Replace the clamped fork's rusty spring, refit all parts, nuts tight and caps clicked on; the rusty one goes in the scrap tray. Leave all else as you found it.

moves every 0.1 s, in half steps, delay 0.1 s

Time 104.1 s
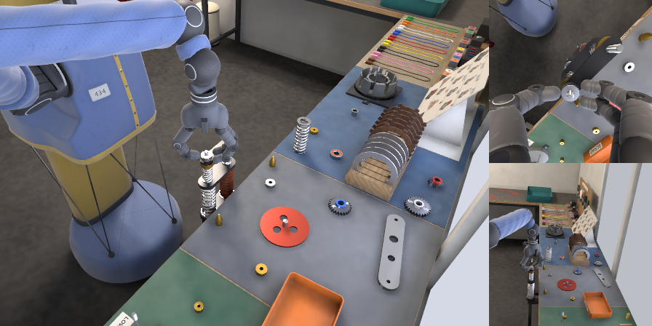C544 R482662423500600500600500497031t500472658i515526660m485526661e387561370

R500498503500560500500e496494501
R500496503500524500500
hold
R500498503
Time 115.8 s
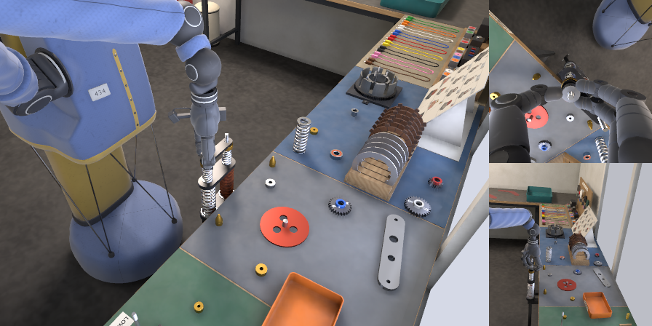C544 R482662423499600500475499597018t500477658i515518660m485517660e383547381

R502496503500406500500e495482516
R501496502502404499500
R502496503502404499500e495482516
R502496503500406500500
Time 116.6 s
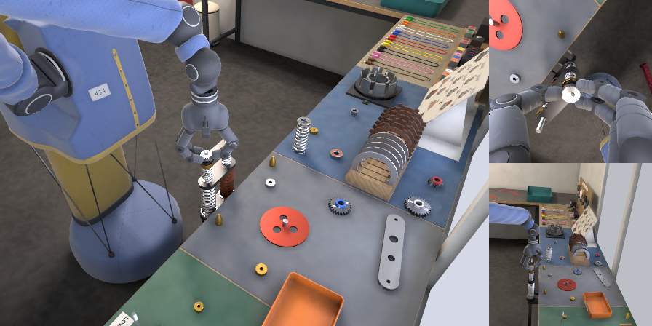C544 R482662423500600501401500487018t500477658i515517660m485518660e381539389

R501496504500406500500e497482520
R500496503502404499500
R500494503502404499500e497482522
R500496503500406500500
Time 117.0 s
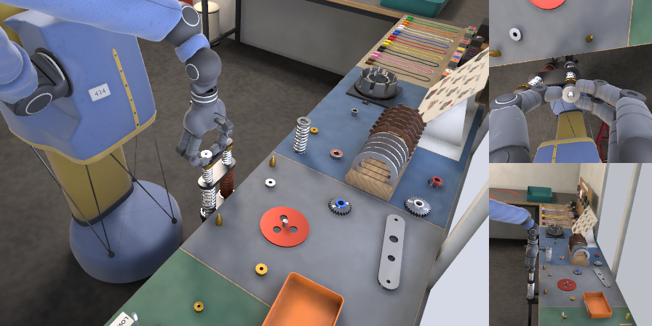C544 R482662423500600500435500424018t500477658i515517660m485518660e380534394

R501496504500406500500
R500494503500404500500e496482525
R500496503502406499500
R500496503500404500500e499482528
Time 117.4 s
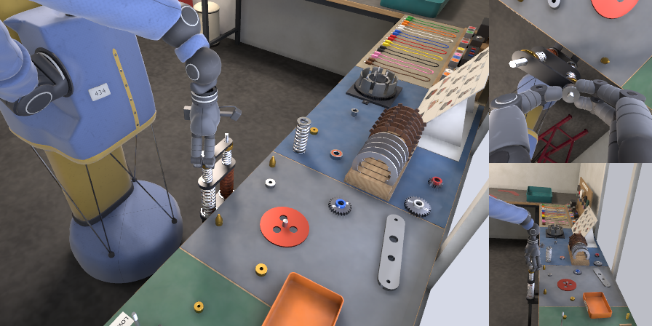C544 R482662423500600500502500400018t500476659i515517660m485517660e380530400

R500494503500424500500
R500496503500462500500
hold
hold
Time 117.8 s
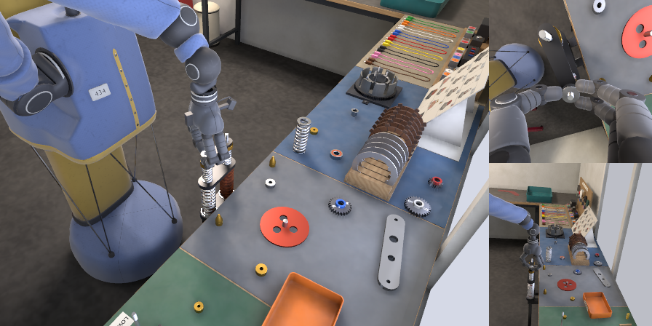C544 R482662423500600500553500415018t500476659i515517660m485517660e379527405

R500496503500504500500t500506497i500494497m500495498
R500496503500510500500t500502499i500498499m500498499e502516476
R500496503500526500500t500499500i500501500m500501500e506534448
R500496503500542500500t500498500i500502500m500502500e509552428
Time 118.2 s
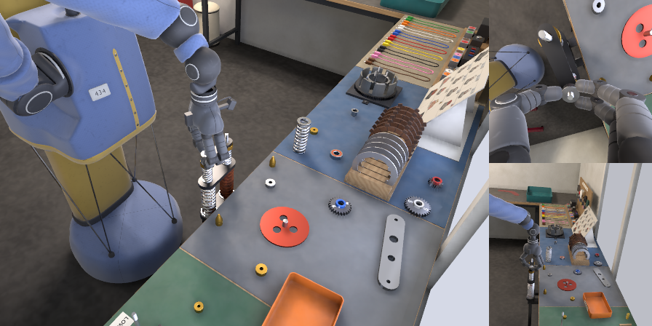C544 R482662423500600500550500413019t500476659i515517660m485518660e379528403

R500496503498564501500t500497500i500503500m500503500e511554432
R500498503498586501500t500496500i500504500m500504500
R501496504498594501500t500495500i500508500m500507500
R501496504498594501500t500497500i500506500m500505500e506520478
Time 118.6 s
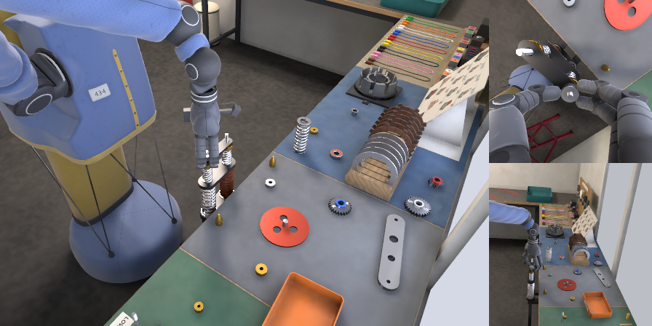C544 R482662423500600500504500400025t500472659i515520660m485521660e381538390

R501498504500594500500t500501500
R500500503500594500500e506520478
R498498501498596501500
R500498503498594501500
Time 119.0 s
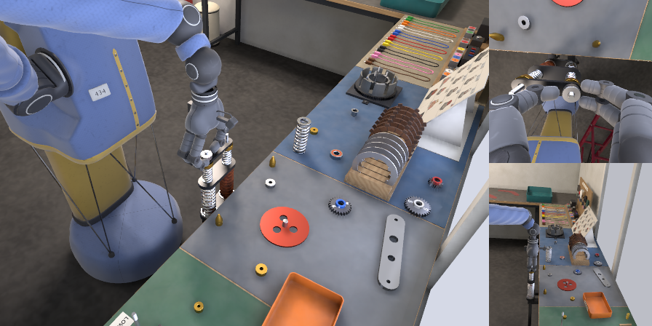C544 R482661423500600501437500422032t500471659i515526660m485526661e382542385

R500498503498592501500t500501500e506522481
R501498502497594500500
R500498503499594498500e504518482
R500498503500594500500
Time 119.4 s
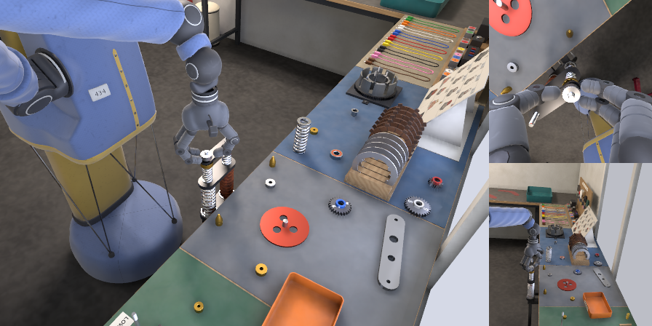C544 R482661423500600500401500484031t500472659i515526660m485526661e383546381

R498496501500594500500
R500498503498594501500e505520484
R500498503498594501500
R500496503500594500500e505516486
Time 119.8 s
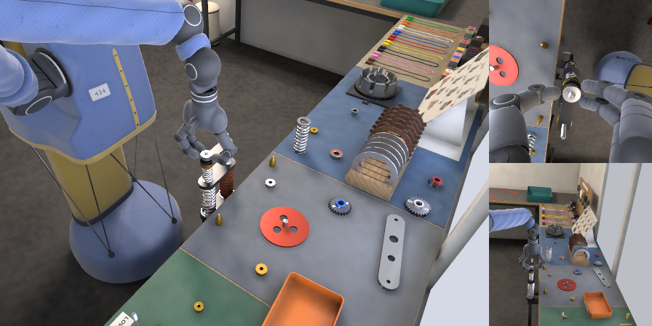C544 R482662423500600500416500554031t500473659i515526660m485526661e384550378

R498498501500596500500
R498498504500594500500
R500498503498594501500e506518488
R500496503498594501500
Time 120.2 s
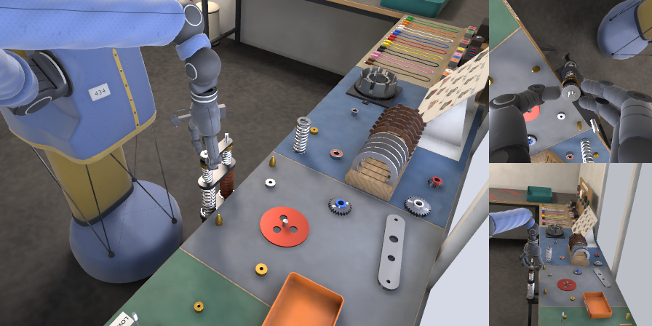C544 R482662423500600500473500596031t500473659i515526660m485526661e385554374

R498498504500594500500e503516488
R497498502500594500500
R498496504500594500500
R500498503498596501500e506518488
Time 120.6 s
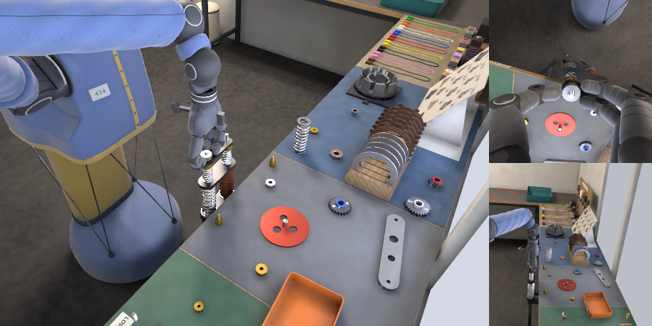C544 R482661423500600500544500590031t500473659i515526660m485526661e386557372

R500498503498594501500
R501498504500592500500e504516489
R500498503500588500500e501506494
R498496504500586500500e494486509
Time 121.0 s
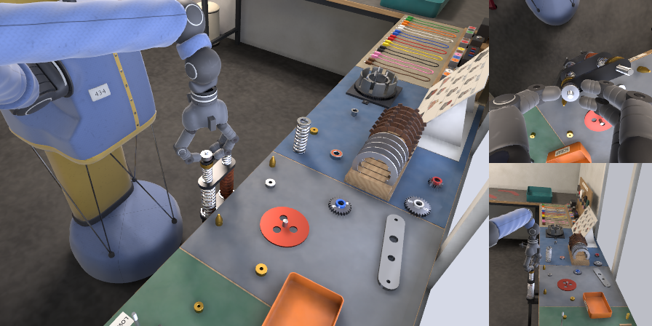C544 R482662423500600500593500538031t500473659i515526660m485526661e387560370

R498496504498592501500e495490506
R498496504497590500500
R500500503499558498500
R501500502500520500500
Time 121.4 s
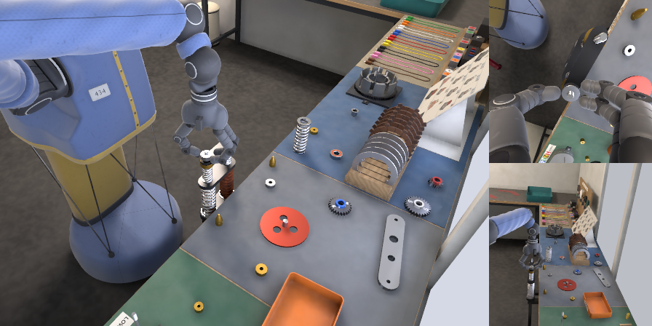C544 R481661423500600500596500471031t500473659i515526660m485526661e387559371

hold
hold
hold
hold
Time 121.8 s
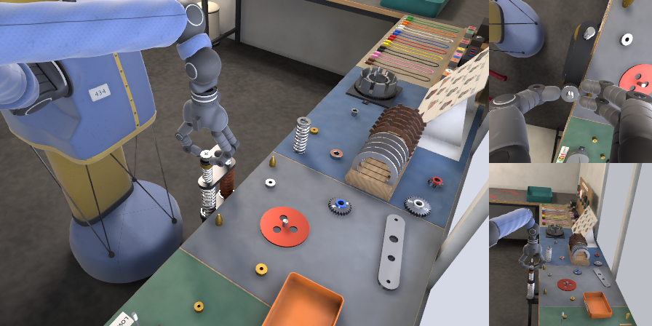C544 R482662423500600500593500462031t500472659i515526660m485526661e387560371

Rt500505500i500494500m500494500
hold
Rt500500499
Rt500498499i500494499m500494499
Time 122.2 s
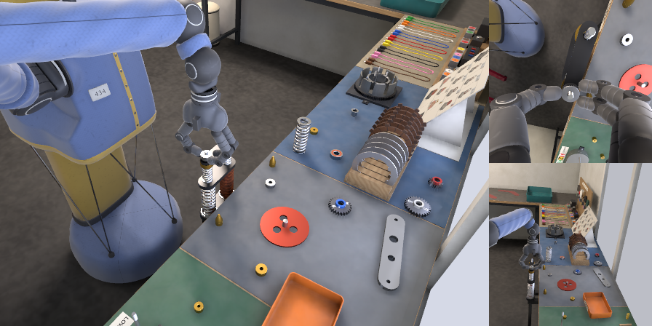C544 R482661423500600500593500463024t500475659i515521661m485521661e387560371

Ri500494499m500494499
Ri500495500
Rt500502500i500500499m500499500
Rt500506499i500499499m500498499
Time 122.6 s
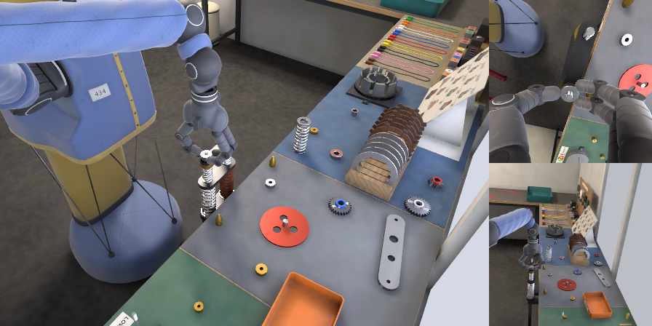C544 R482662423500600500593500463022t500473659i515517660m485517660e387560371

Rt500508497i500497497m500496497
Rt500508497i500495498m500494497
R500498503500490500500i500493497e492484509
R500496503500468500500t500506498i500494498m500495498e485464524
R500496503500444500500m500495498e487468522
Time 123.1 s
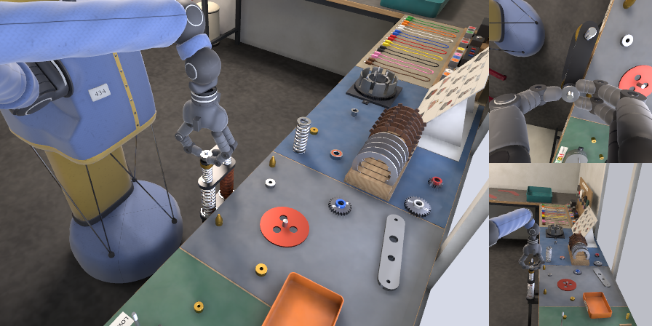C544 R482662423500600500594500466019t500475658i515517660m485517660e387558372

R500496503500422500500t500507498
R498496501502410499500t500507497i500494497m500494497e494488509
R498496501502406499500t500508497m500493497
R498496501500406500500i500493497e496486511
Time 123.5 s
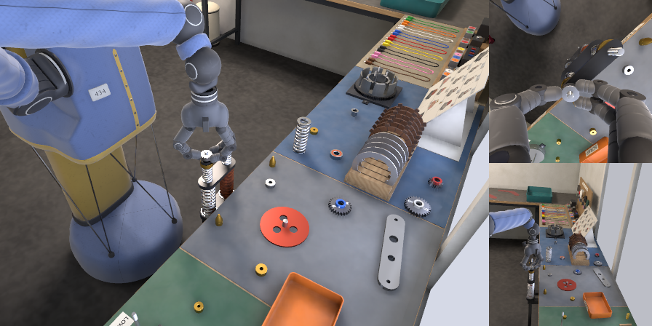C544 R482662423500600500598500520019t500476658i515517660m485517660e384552376

R501496502500408500500
R501496502500412500500
R501496502500412500500
R501496502500410500500
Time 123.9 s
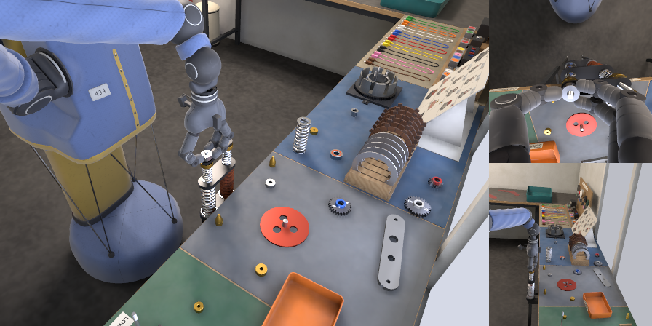C544 R482661423499600500561500579018t500476659i515518660m485517660e384549378

R501498502502406499500
R501498502502404499500e494488509
R500496500500406500500
R501496502500406500500
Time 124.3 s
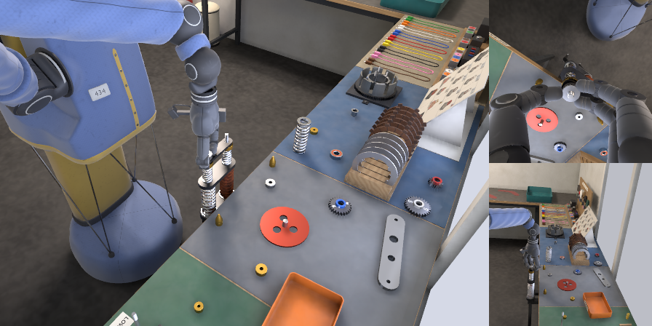C544 R482661423500600501494499600018t500477658i515518661m485517660e383547381

R501498502500406500500e496486515
R501498502500406500500
R501496502500406500500e496482518
R501498502502404499500
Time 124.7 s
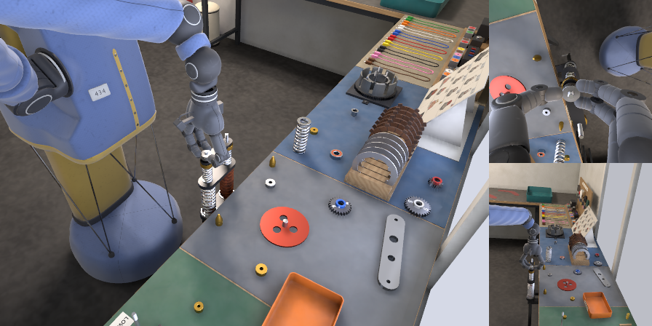C544 R482661423500600500430500571018t500477658i515518661m485517661e382543384

R501498502502406499500e495484516
R501496502500406500500
R501498502500406500500
R501498502500404500500e497484520
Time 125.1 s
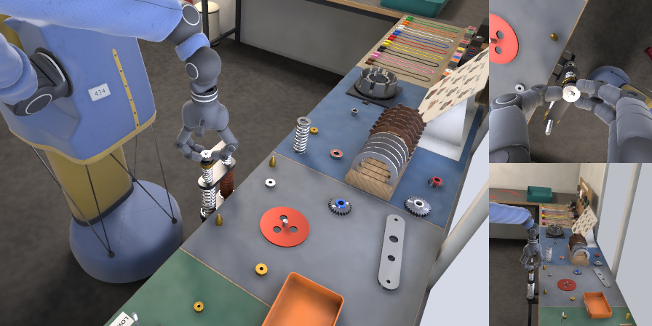C544 R482661423500600500400500506018t500477658i515518661m485518661e381539389

R501498502500406500500
R500498503502408499500e496482521
R500498503502406499500
R500498503500404500500
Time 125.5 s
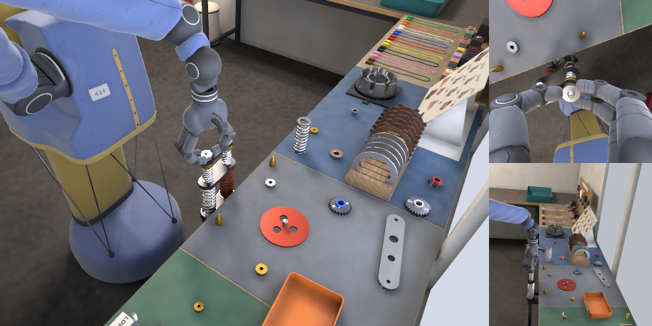C544 R482661423500600500421500439018t500477659i515518660m485517661e380534394

R500498503500404500500e501484524
R500496503500406500500
R500496503500406500500e499484526
R500498503503406500500
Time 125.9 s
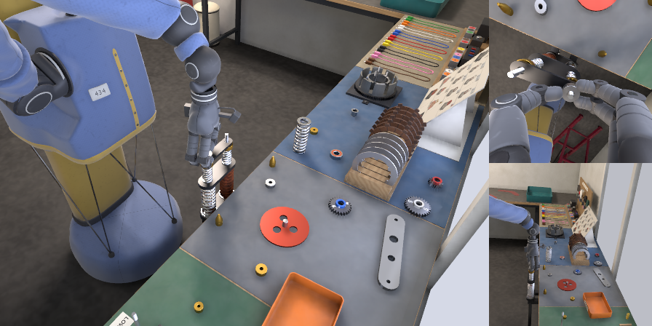C544 R482661423500600500483500401018t500477659i515517660m485517660e379530400

R500496503502406499500e499484526
R500498503500420500500
R501498504500460500500
R501498502500488500500
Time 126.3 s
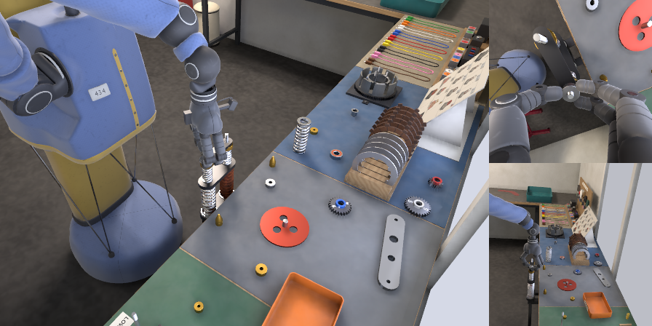C544 R482661423500600500549500413018t500476659i515517660m485517660e379526406

hold
hold
R500494503e499508488
R498492504e498512481
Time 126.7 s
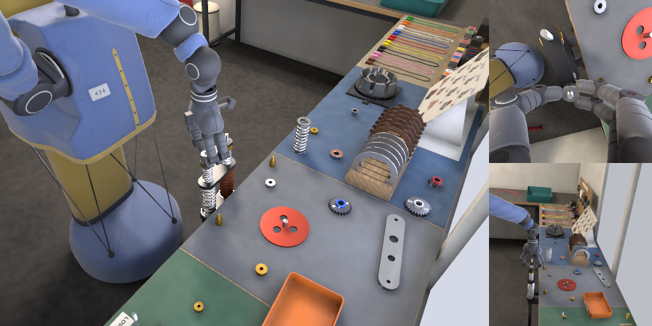C544 R482661423500600500553500415018t500476659i515517660m485517660e379526407

hold
hold
hold
hold
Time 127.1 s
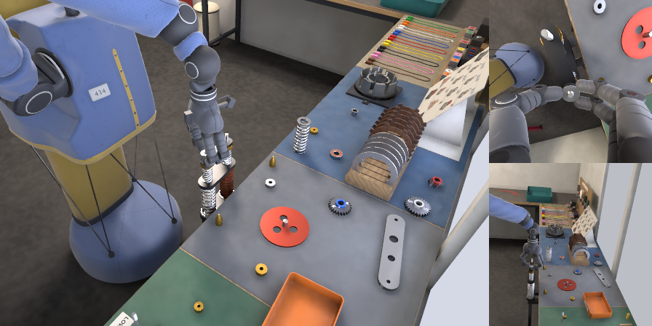C544 R481661423500600500553500415018t500476659i515517660m485517660e379527405

R500480503e495510484
R501460502500502500500e490516470
R506440501500512500500e491520464
R514436499500526500500e503528460
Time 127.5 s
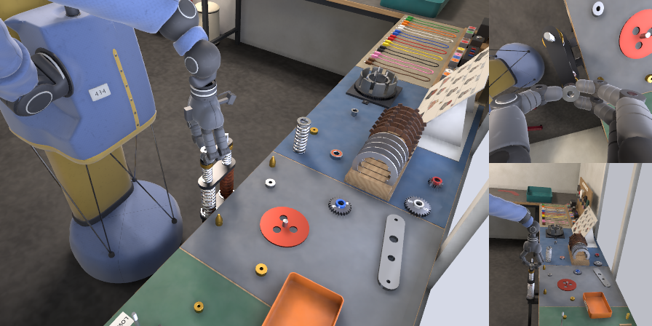C544 R482657423500600500553500415018t500476659i515517660m485517660e377529402

R526470498498546501500e528538457
R536510495498562501500
R544536492498576501500
R548548491500586500500
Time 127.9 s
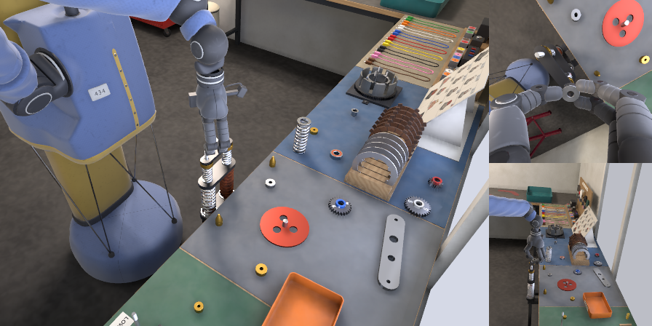C544 R487650422500600500522500403018t500476659i515517660m485517660e381535393

R550556490500592500500
R550556487500594500500e564552472
R553556491499594498500e562552476
R551554492497594500500e559558476
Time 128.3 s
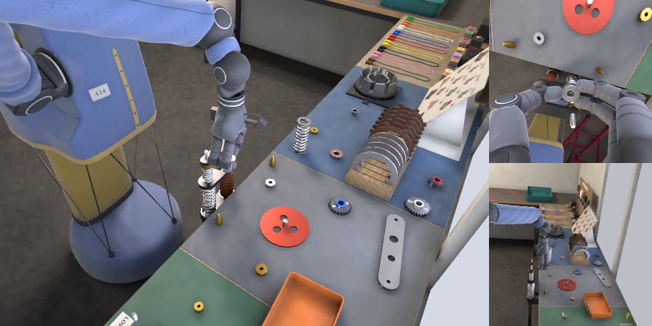C544 R498663419499600501454501411018t500476659i515517660m485517660e396546387

R550558490497596500500e559564476
R552560489499592498500e558564477
R543572490499578498500e555566477
R529582496499554498500e546566475
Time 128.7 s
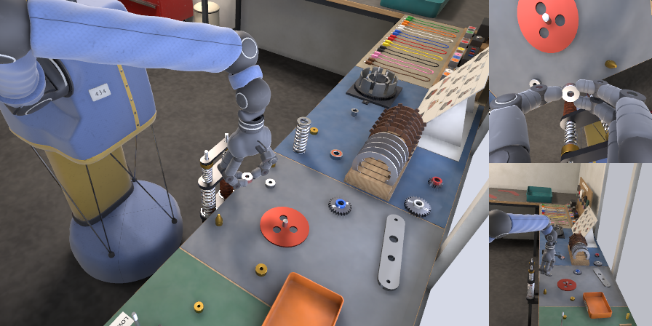C544 R510676416499600501407500464018t500476659i515517660m485517660e409559383

R514574499499530498500e533554480
R504552502499510498500
R498528504499502498500
R498510504
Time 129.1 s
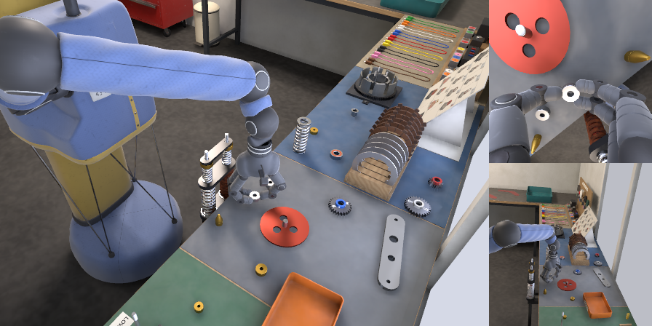C544 R515692415499600501400499490018t500476659i515517660m485517660e417570379

hold
hold
Rt500507497i500492496m500494497
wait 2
R498500501t500504498i500494497m500496498
R498506501
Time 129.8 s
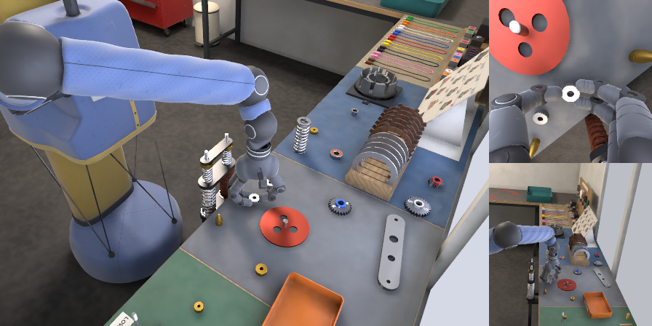C544 R514694415500600500400500490018t500476659i515517660m485517660e417571379

R498508501
R501508502t500505498
R500508503
R500506503
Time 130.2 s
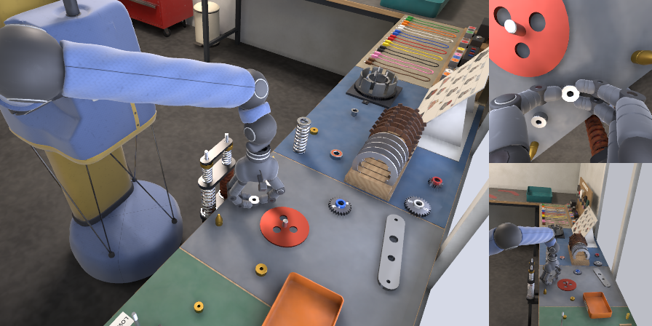C544 R514696415500600500400500490019t500475659i515517660m485517660e417572378

hold
R500496503t500506498i500494497m500495498
hold
hold
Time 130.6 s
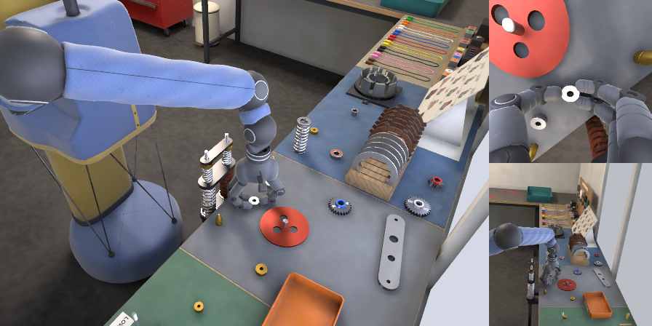C544 R514697415500600500400500490019t500475659i515517660m485517660e417573378

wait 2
R498498501
Rt500504498i500496498m500497499
Rt500501500i500499500m500499500
Rt500499500i500501500m500501500
Rt500497500i500503500m500503500
Rt500496500i500504500m500504500
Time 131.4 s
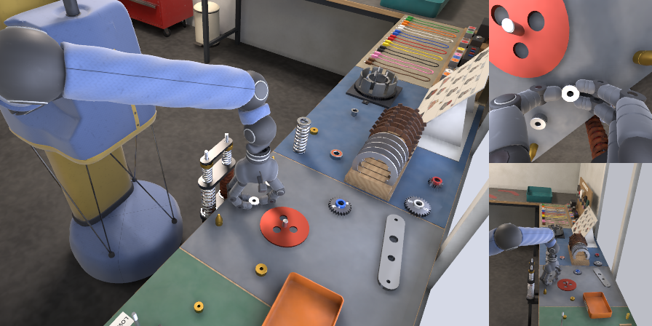C544 R514697415500600500400500490020t500475659i515518660m485517661e417573378

Rt500494500i500509499m500509499
Rt500491501i500512499m500513499
Rt500491501i500509500m500509500
Ri500504500
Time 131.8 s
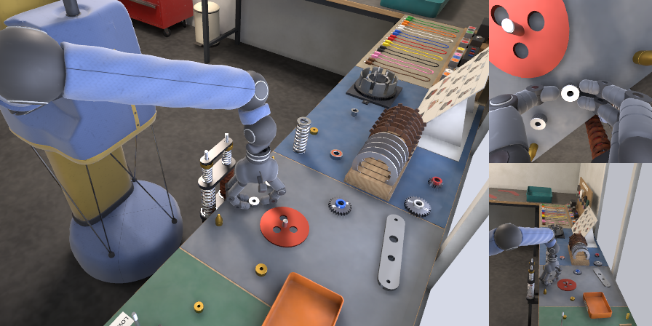C544 R514697415500600500400500490034t500469659i515526660m485525660e417573378

hold
Rt500498500
Rt500499500
hold
Rt500505500m500499500
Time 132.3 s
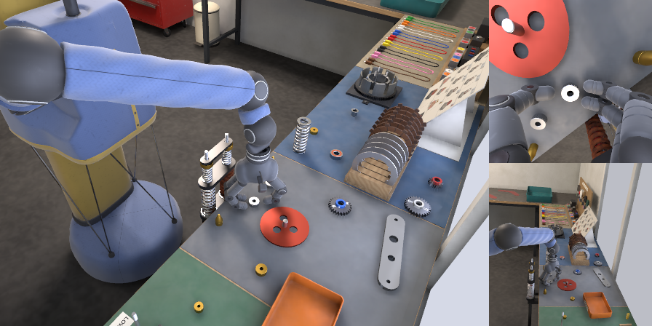C544 R514697415500600500400500490044t500463659i515530660m485530660e417573378

hold
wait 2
Rt500504499i500497500m500497499
Rt500506498i500495499m500495498
Rt500501500i500500501m500501500
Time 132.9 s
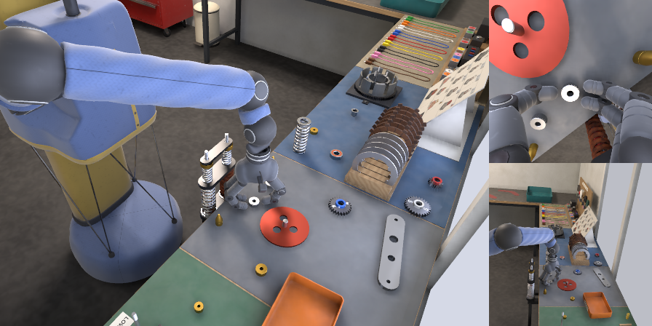C544 R514697415500600500400500490038t500469659i515529660m485529660e417573378

R500492503t500498501i500502501m500502501
R500482503
R500468503
R500450503
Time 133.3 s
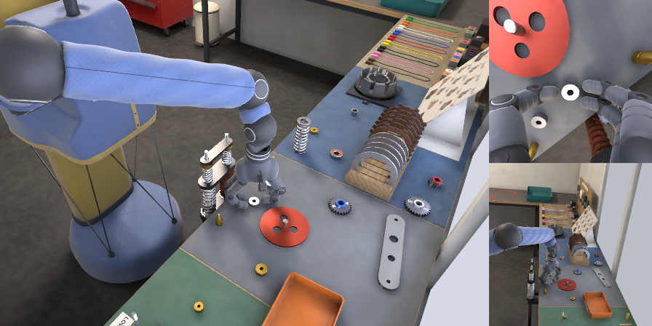C544 R514696415500600500400500490037t500469659i515529660m485529660e417572378

R500436503
R500432503
R498440504
R500454503e494476515
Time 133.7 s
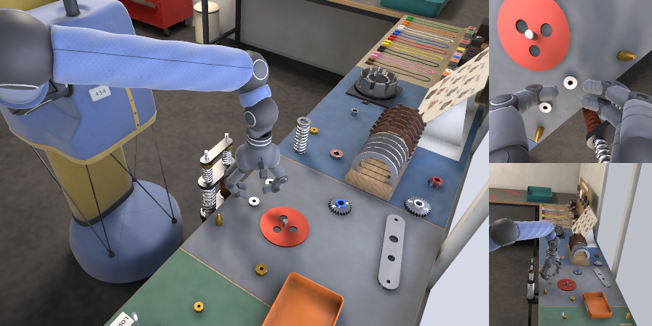C544 R514683415500600500400500490038t500469659i515529660m485529660e414566380

R500472503498500501500
R500486503
hold
hold
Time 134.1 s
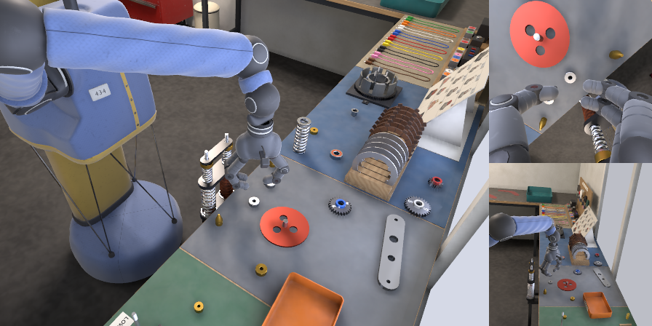C544 R514677415500600500400500490038t500469659i515529660m485529660e412562383

hold
Rt500499501i500501501m500502501
Rt500493508i500510508m500510508
Rt500468519i500533518m500533518
Rt500452518i500550517m500550517
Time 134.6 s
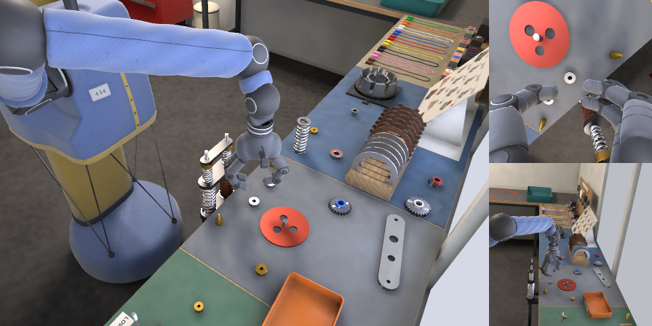C544 R514677415500600500400500490042t500467661i515532663m485532663e412562383

Rt500451508i500545509m500545509
Rt500469499i500526501m500526501
Rt500485497
Rt500495499i500507499m500507499
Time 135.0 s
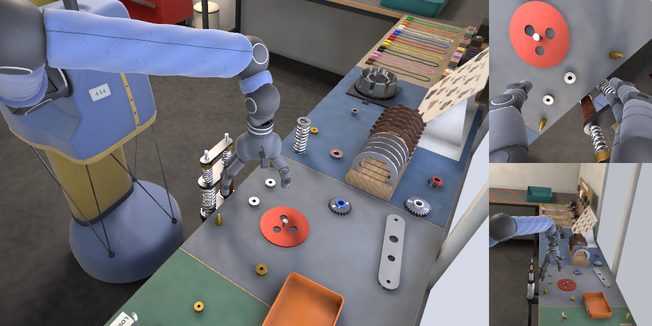C544 R514677415500600500400500490147t500414678i515584679m485583679e412562383

Rt500499500
Rt500499500
R500494503t500509500i500493500m500493500
R500488503t500512500i500488500m500488500
R500480503t500511500m500489500
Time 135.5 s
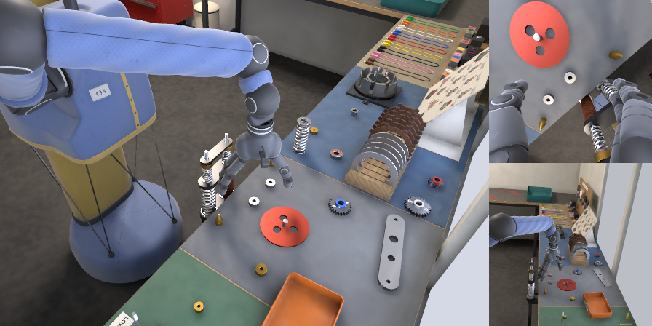C544 R514676415500600500400500490150t500413677i515586679m485586679e412562383

R500470503t500509499i500490499m500490499
R500462503t500507499i500490499m500489499
R498454504499502498500t500506500i500489500m500489500
R496448505500504500500t500506500i500488500m500488500
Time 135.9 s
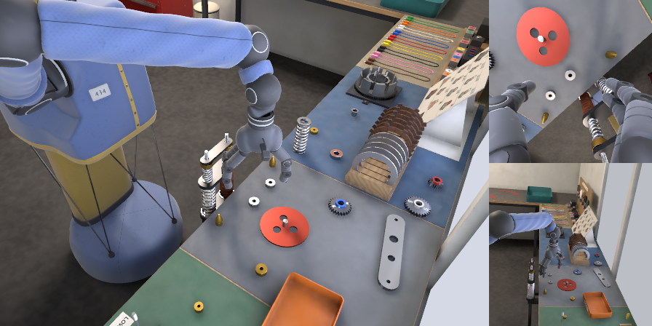C544 R514670415500600500400500490123t500426676i515572678m485571678e411559384

R492448506500506500500t500506500i500488500m500488500
R490448510500508500500t500507500i500488500m500488500
R482450513500510500500t500508500i500488500m500488500
R480452517498514501500t500508500i500488500m500488500e480472517
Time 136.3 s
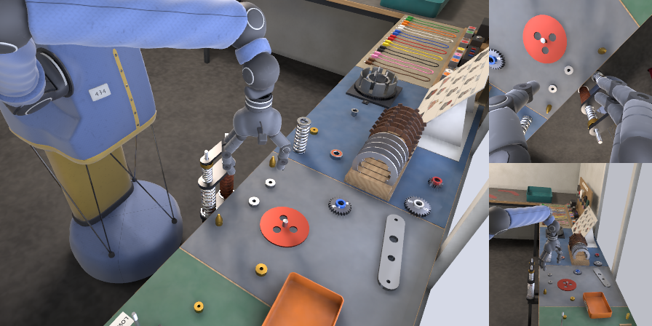C544 R512659416501600500400501496102t500433677i515558678m485557678e407555386

R474454519498520501500t500509500i500488500m500488500e474456532
R468456527501526502500t500509500i500488500m500488500e470462523
R460458530500530500500t500510500i500488500m500488500
R457466530500532500500t500509500i500488500m500488500e469484498
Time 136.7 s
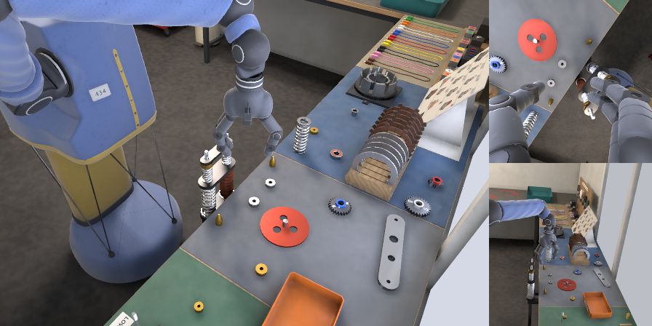C544 R506649421501600500401501513077t500444677i515544678m485543678e400546390

R454472532501534502500t500512500i500488500m500488500e463472510
R454474535501534502500t500512500i500495500m500495500e464476509
R455480536500534500500t500512500i500495500m500496500e471490494
R458492531500532500500t500512500m500498500
